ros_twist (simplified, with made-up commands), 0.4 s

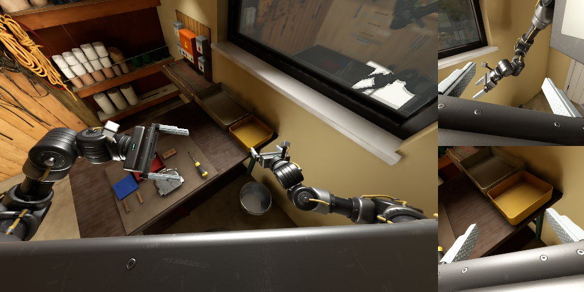R 506 -235 219, 86 8 -50, 8 -100 -1, 110. L 332 89 483, -13 -99 -7, -94 15 -31, 110. Base. Head -2 55. Camera 122 -3 818, 57 -2 -82, -4 -100 0

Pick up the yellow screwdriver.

right_twist: {linear: {x: 0.000, y: 0.000, z: 0.000}, angular: {x: 0.00, y: 0.00, z: 0.00}}
right_gripper: {position: 0.110}
left_twist: {linear: {x: 0.000, y: 0.000, z: 0.000}, angular: {x: 0.00, y: 0.00, z: 0.00}}
left_gripper: {position: 0.110}
cmd_vel: {linear: {x: 0.000, y: 0.000}, angular: {z: 0.598}}
head: {pan: 0.00, tilt: 0.00}
